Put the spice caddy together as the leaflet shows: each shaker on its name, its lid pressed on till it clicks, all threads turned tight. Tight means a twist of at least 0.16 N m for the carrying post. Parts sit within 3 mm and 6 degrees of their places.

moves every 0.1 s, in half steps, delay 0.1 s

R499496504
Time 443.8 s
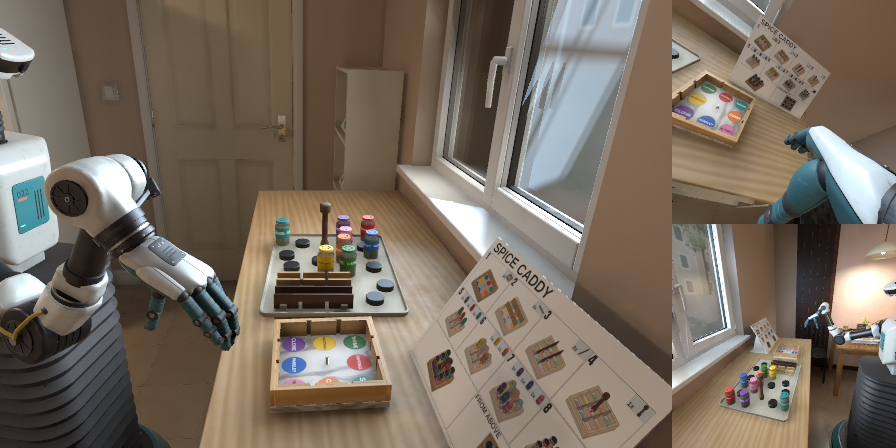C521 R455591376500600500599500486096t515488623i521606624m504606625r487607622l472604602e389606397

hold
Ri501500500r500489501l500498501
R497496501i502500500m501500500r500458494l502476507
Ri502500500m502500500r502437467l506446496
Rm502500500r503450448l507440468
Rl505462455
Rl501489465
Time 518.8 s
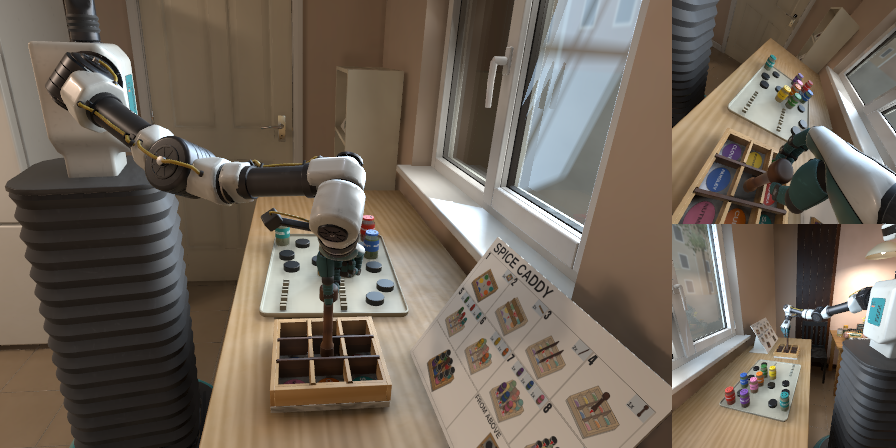C521 R503603422498600501511499599026t515525624i524567626m507566625r490543556l478542551e436550436

R494506504
R494506504
R494502504
hold
hold
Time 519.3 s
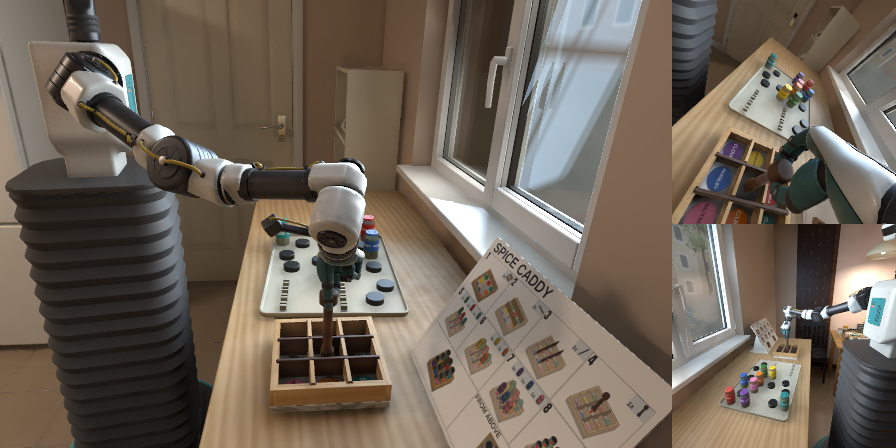C521 R503605422498600501511499599026t515525624i524567626m507566625r490543556l478542551e437550437

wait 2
R492498504t503518495i498488496m499494498
R492502504499500497500t504519495i497487496
R492506505
R490506505499504497500i498487496
R492502504499520497500
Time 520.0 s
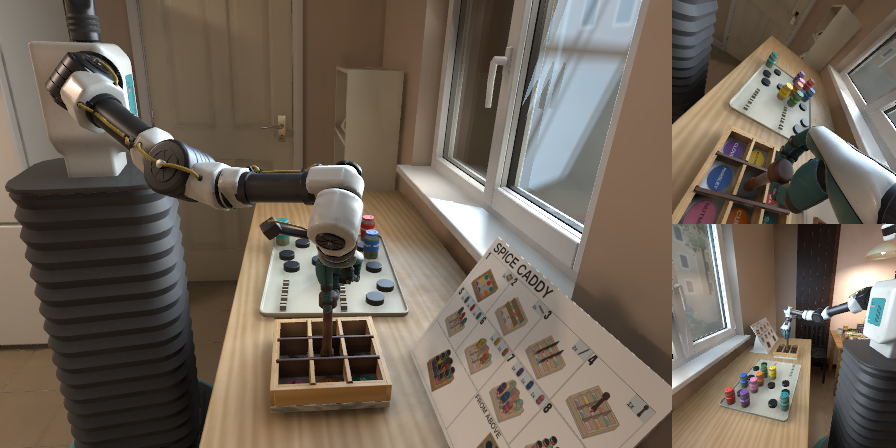C521 R503607422499600501511500599026t516525624i523567625m506565625r490543556l478542551e434553436

R493498502498538499500
R491498501498558499500
R493498502500572500500
R493498502500580500500
R493498502502580501500
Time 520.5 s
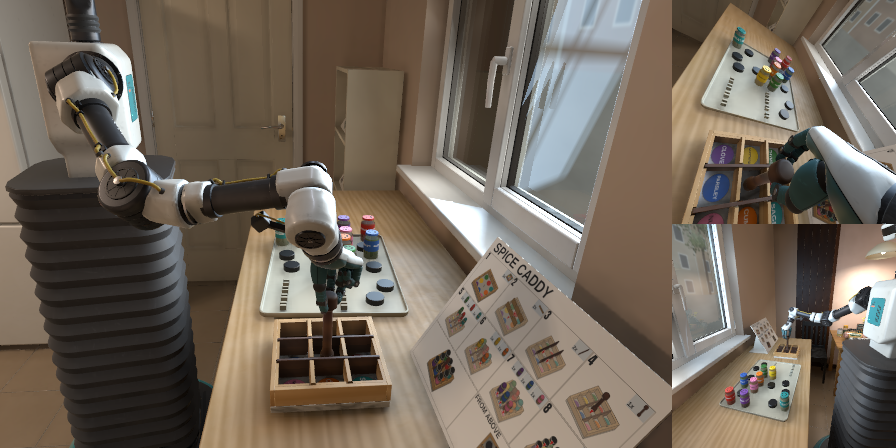C521 R503607422500600499554501584026t514525624i524567625m506566625r490543556l478542551e413559420

R492498504501578498500
R494498504501576498500
R493498506501574498500
R495498507500572500500
R495498507500574500500
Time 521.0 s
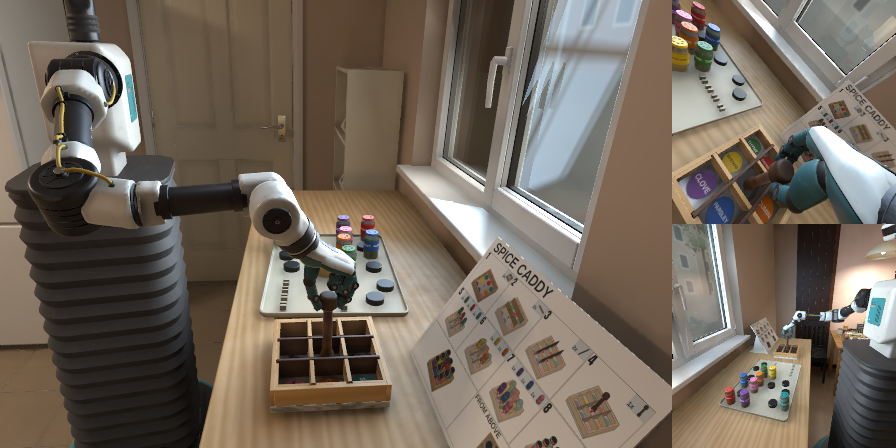C521 R502607422500600499593500538026t514526624i524567625m506566625r490543556l478542551e400556411

R496498505500580500500m500492497
R496498505500586500500
R496498505500596500500
R496498505500604500500
R498498506500608500500
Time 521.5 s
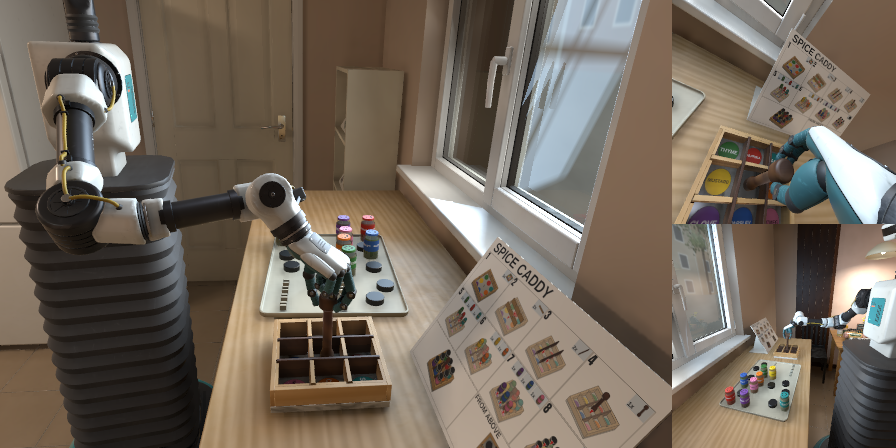C521 R502607422500600500594500466025t514526624i524567625m506566625r490543556l478542551e399569420

R498498506499610502500
R498498506497610501500
R498498506497610501500
R499498504499610502500
R499498504499608502500t503516496i498488497m500494498
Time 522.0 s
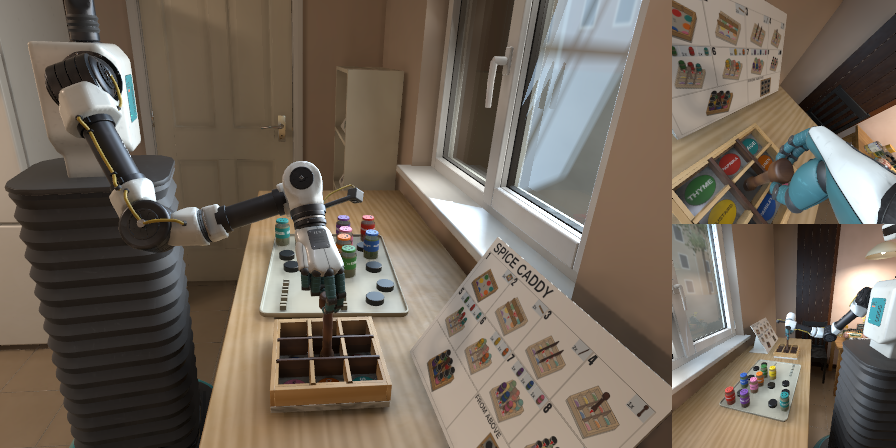C521 R502608422501600501525500403025t515526624i524567625m506566625r490543556l478542551e417582449

R499496504499584502500t501507499i499495499m500498499
R499496504499552502500t500499500i500501500m500501500
R499496504499496502500t500497500i500503500m500503500
R497496503500442500500t501496500i500505500m500504500
R496498500500408500500t501493500i500507500m500507500r500498504l500499501
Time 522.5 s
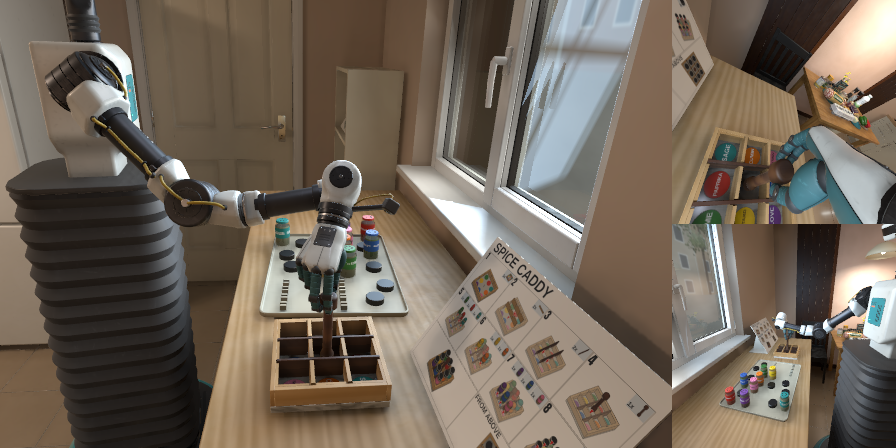C521 R502608422500600501471500404030t514524624i524569626m506568626r490543556l478542551e431575460

R496496500500396500500t500496500m500507500l500498505
R497494501500394500500i500502500m501504500r500498507l500499504
R497496501501392498500r500500504l500499502
R499496502501392498500m500499500r500500503l500500502
R499496504501392498500r500500502
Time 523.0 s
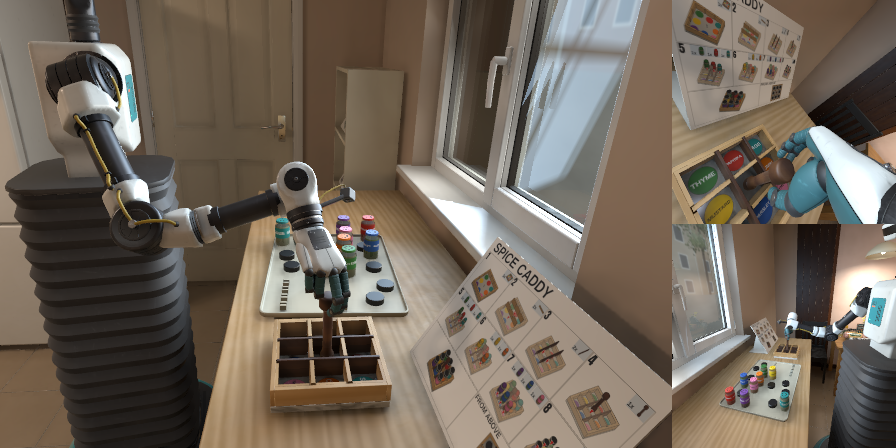C521 R502608422499600500557500418042t515519624i524575626m506576625r490541562l478540555e410582440

R499494504503392499500r500500502
R499494502502392501500r500500502l501500502
R499494502503404499500
R500494500503418499500r500499501
R501494498503424499500r500499501l500500501
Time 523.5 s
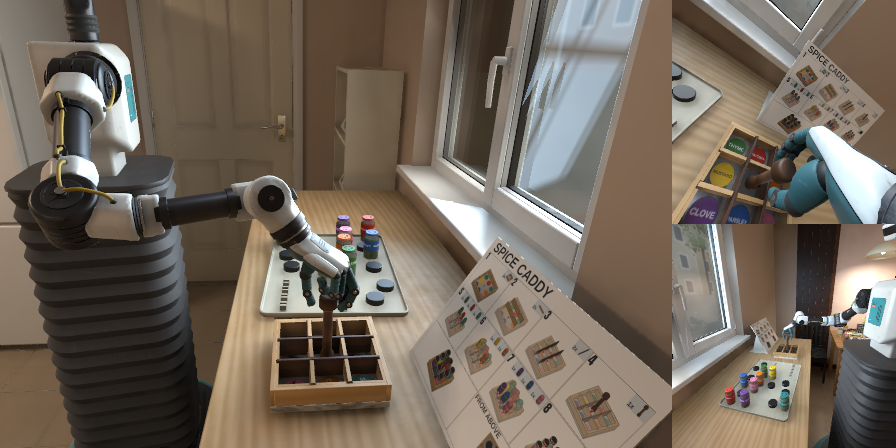C521 R502608422499600499600501498041t515519624i524575626m506575625r490541565l479540558e397562414

R503494499503428499500
R503496499502430501500l500499501
R500496500500428500500
R500496500500424500500t500505500i500494500m500495500
R500496500500420500500
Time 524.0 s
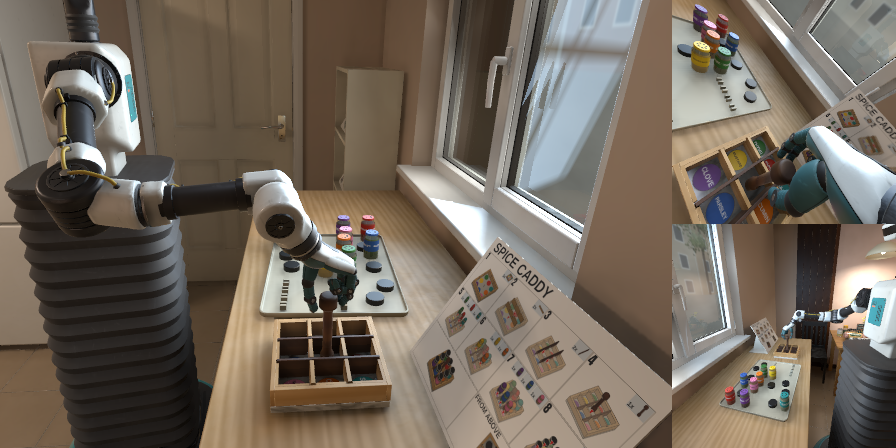C521 R502608422500600499580501560041t515519624i524575626m506575625r490540566l479539560e405557414

R499496504500416500500t500505500i500494500m500495500
R499496504500422500500t500504500i500493500m500495500
R497496503500434500500t500504500i499493500m500495500
R496496505499452502500t500501499i499497499m500499499
R494496504497474501500t501510498i499495498m500497498r500500498l500500499
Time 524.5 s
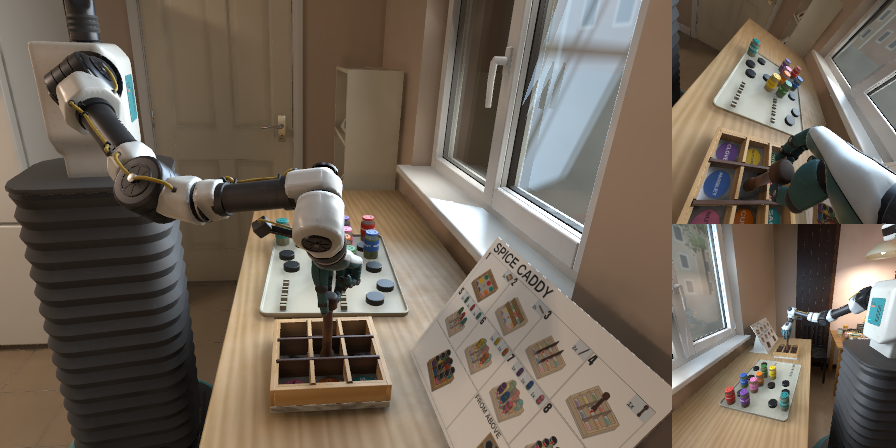C521 R503608422501600501524499597028t515524625i524567626m506567626r490540566l479539560e428557431

R493496502497504501500t501518495i499492497m500495497r500500497l501500497
R494496500497532501500t501523494i499491497m500492497r500500497
R494496500498556499500t501521494m500493498r500500497l501501497
R494496500498570499500m500492498r500500497l501501497
R496496500500578500500i498490498r500500497
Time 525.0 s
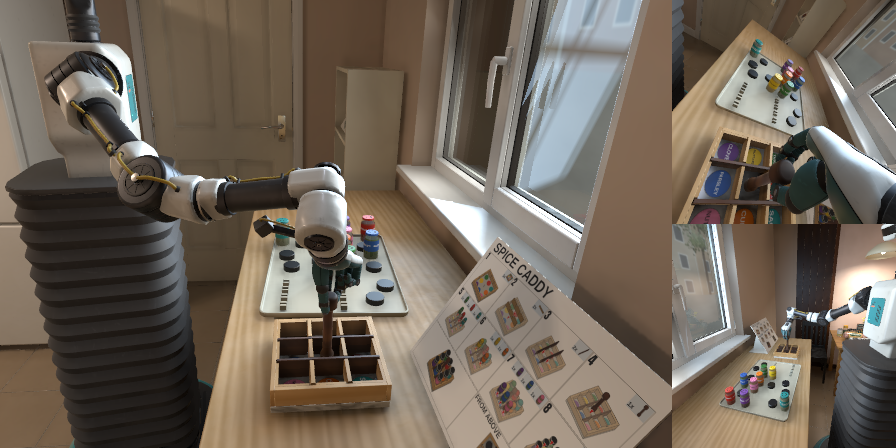C521 R503608422500600500533500594026t514525624i524566625m506566624r490540563l479539556e424559428

R496496500500580500500t504520495m500491497r500500497l500500498
R495496502500580500500
R495496502498578499500r500501497l500500498
R497496503499574497500
R497496503501572498500
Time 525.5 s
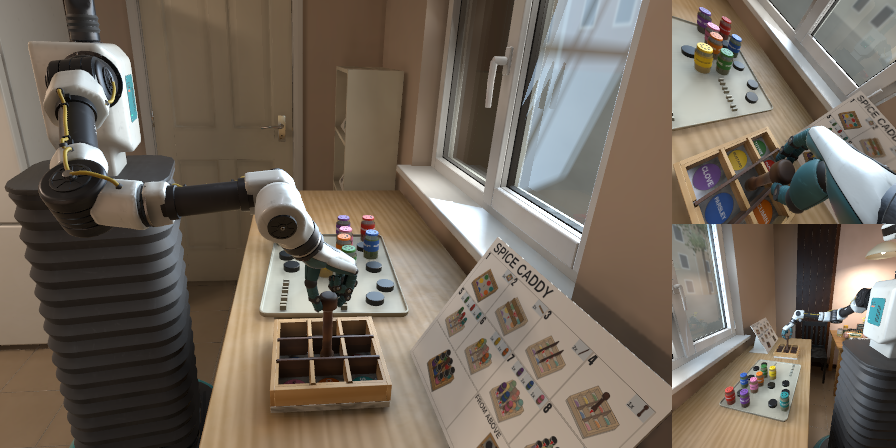C521 R502608422499600500586501551026t513526624i524566626m506567625r491540559l479540553e403556413

R497496503500572500500t505519495r499501499l500501499
R497496503498578499500
R497496503498586499500
R497496503498594499500t505519495r500501499l500501499
R497496503498602499500
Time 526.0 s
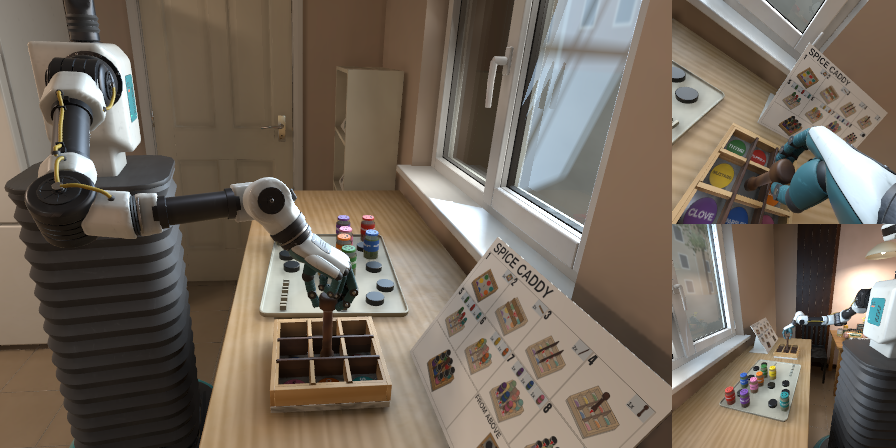C521 R502608422500600500599500485026t514526624i524567626m506568625r490541557l479541552e397564415

R497496503499608502500
R497496503499610502500
R497496503497610501500
R497496503497608501500
R497496503499610502500
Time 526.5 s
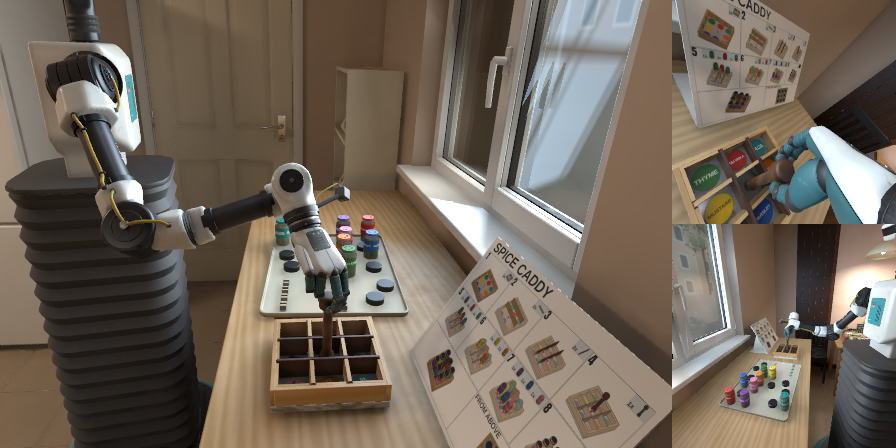C521 R502608422501600501547500412026t515526624i524567626m506567625r490542556l478542551e412582443

R497496503499608502500t503518495r500501500
R497496503499590504500t501509498i499495499m500495499
R497494503499560504500t499500500i500501500m500501500r500499500
R497494503499532502500t500498500i500503500m500503500r500499500
Rt500496500i500504500m500504500
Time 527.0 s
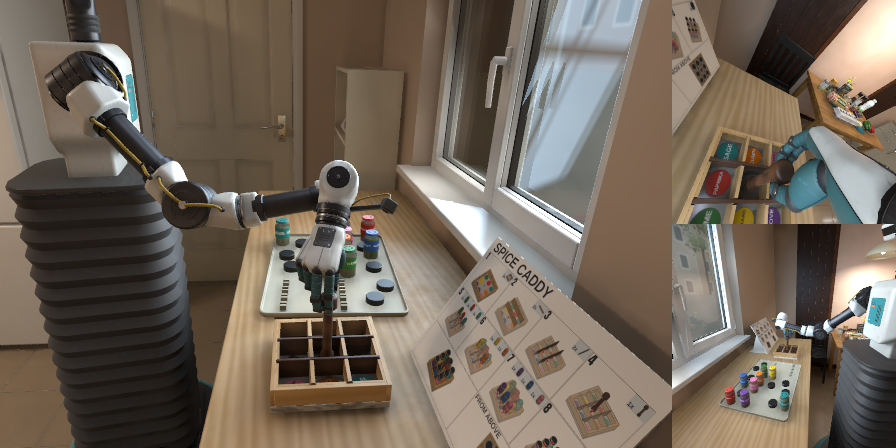C521 R502608422500600500468500405028t515525625i524568626m506568625r490542556l478542551e432575460

R495496502500504500500t500493500i500508500m500507500r500499502l500499502
Ri500506499m500505500r500499503l500499503
Rt500497500i500503499r500499507l500500505
Rl500500504
Ri500499500r500500504l500499502
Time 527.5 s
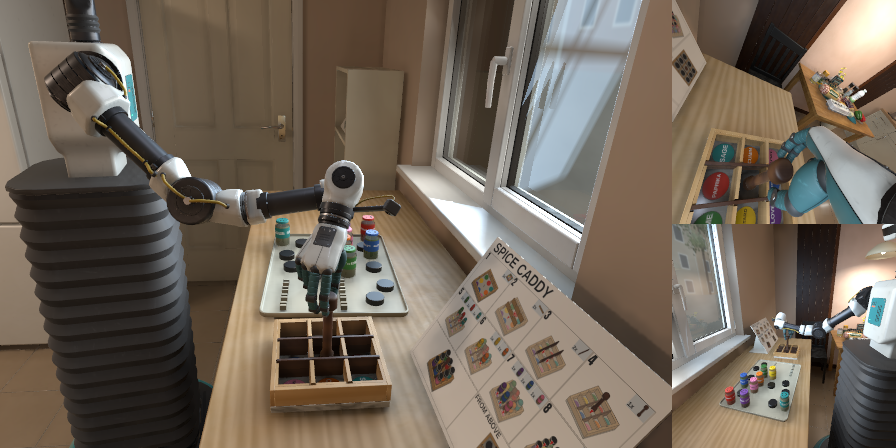C521 R502608422500600501462500407042t515518625i524576625m506575625r490540560l478541554e433573461

R500496500r500500502l500500502
R501496498r500500502
Rr500500502l501500502
Rl501498502
Rl500499501
